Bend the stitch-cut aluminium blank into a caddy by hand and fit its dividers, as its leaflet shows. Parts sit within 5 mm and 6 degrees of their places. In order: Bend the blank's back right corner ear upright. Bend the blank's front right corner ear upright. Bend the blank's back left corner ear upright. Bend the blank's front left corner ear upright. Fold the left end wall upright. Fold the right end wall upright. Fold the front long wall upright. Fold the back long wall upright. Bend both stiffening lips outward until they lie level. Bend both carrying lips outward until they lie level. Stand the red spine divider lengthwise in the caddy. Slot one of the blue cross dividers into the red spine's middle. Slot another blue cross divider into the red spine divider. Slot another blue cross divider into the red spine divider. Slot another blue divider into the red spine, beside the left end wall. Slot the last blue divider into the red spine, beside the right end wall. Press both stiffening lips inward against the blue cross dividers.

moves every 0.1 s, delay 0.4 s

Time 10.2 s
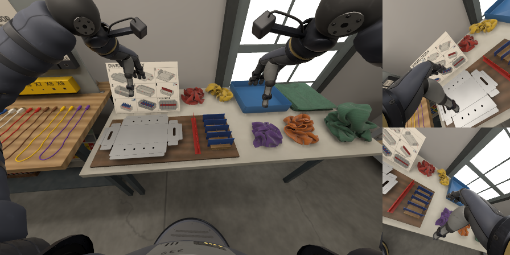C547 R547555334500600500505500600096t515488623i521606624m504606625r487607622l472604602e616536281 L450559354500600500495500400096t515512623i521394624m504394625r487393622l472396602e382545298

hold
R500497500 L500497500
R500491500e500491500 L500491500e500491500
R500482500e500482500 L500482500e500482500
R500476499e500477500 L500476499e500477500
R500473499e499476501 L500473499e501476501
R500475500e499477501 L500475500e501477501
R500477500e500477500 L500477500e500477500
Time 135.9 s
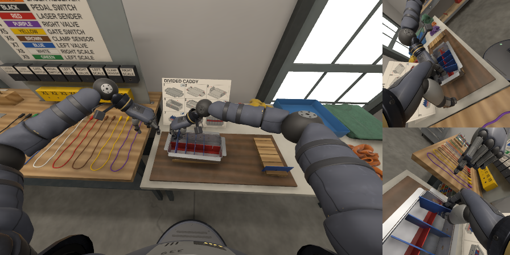C547 R480631352491600501401491509000t516540625i523553625m507552624r490544554l478542551e575570312 L450610343500600500400500509047t515496624i515411625m507456575r490460566l479461560e376574291

hold
Rt500512496m499494497
hold
R500498499
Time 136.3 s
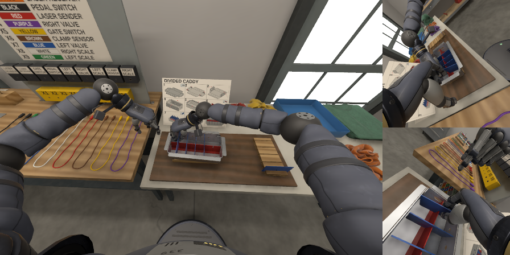C547 R481636351493600501401493509000t515540625i523552625m507552625r490543555l478542551e574571311 L450610343500600500400500509047t515496624i515411625m507456575r490460566l479461560e376574290

R500498499
hold
hold
R500499500
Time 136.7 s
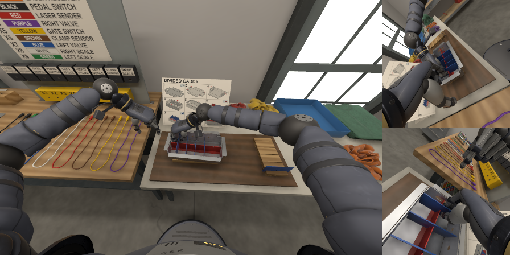C547 R481637351492600500401492510000t515540625i523553625m506552625r490543555l478542551e574573311 L450609343500600500400500509047t515496624i515411625m507456575r490460566l479461560e376574290

hold
Rt500506498i500497499m500497499
Rt500501500i500499500m500499500
Rt500499500i500502500m500501500
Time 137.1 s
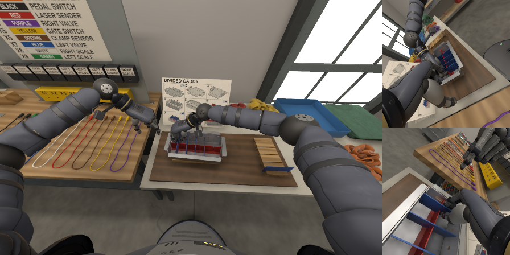C547 R481636351492600499401492510000t515540625i523553625m506552625r490543555l478542551e574573310 L450610343500600500400500509047t515496624i515411625m507456575r490460566l479461560e376574290

Rt500498500i500503500m500503500
Rt500497499i500505500m500504499
Rt500493499i500508500m500507499r500499502l500499501
Rt500490499i501511500m500510500r500498504l500498504
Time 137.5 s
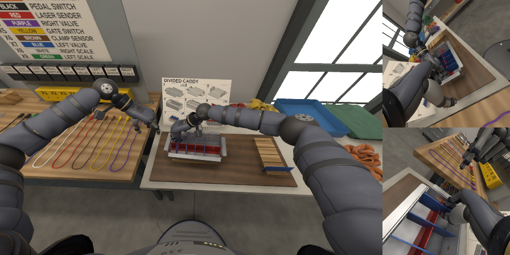C547 R481636351492600499401492510000t515539625i523553626m507553625r490543555l478542551e574573310 L450610343500600500400500509047t515496624i515411625m507456575r490460566l479461560e376574290

Rt500492500i500511500r500497505l500499503
Ri500509500r500498506l501499505
Ri500506499r500500504
Rm500501500r500500502l500500503
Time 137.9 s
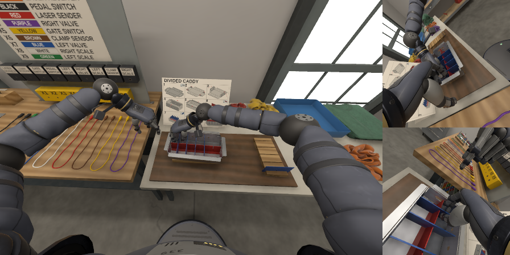C547 R481636351492600500401492510009t515534624i523559625m506558624r490543556l478541552e574573311 L450610343500600500400500509047t515496624i515411625m507456575r490460566l479461560e376574290

Ri501502500r500500502l500500502
Ri501500501r500500502l500500502
hold
Ri500498501r500500502
